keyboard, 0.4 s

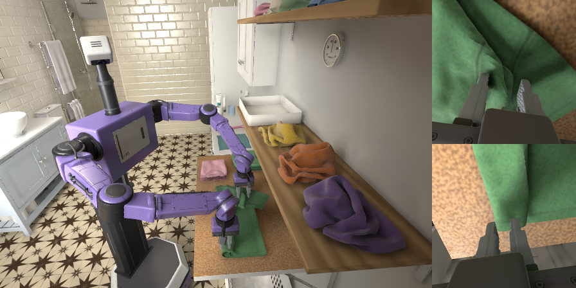R 10 730 560, -1 100 0, 100 1 6, 18. L 112 760 870, 0 100 1, 100 0 6, 40. Base. Camera 1647, -2 47 88, 100 3 0

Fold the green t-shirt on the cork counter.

L> f2
